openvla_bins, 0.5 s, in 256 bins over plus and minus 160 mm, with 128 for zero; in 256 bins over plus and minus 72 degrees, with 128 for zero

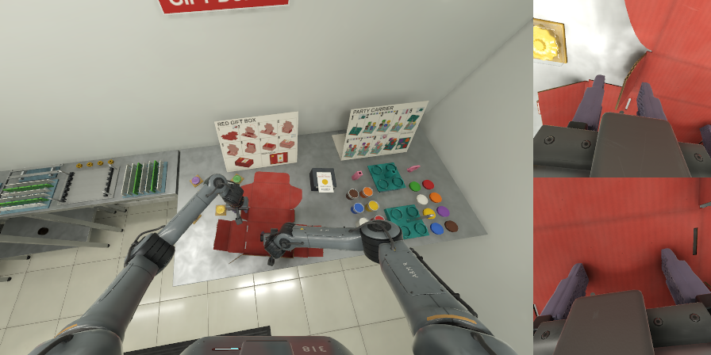R 34 285 887, 0 10 99, 100 0 0, 94. L -128 160 881, 2 45 89, 100 -2 -1, 43. Base. Head 0 66. Camera 1805, 0 -41 -91

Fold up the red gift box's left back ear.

128 132 136 128 128 128 255 142 133 135 132 131 136 108 128 128 128 128 128
